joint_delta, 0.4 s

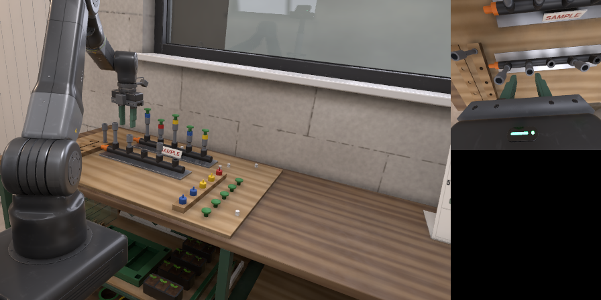R joints -30 42 72 0 67 30, 577 224 160, 0 0 -100, 0 -100 0, 39. Torso joints 478. Base. Camera -348 -562 508, 87 36 -34, 41 -91 10

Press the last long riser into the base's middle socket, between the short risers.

R446569351501582553500 B500500500
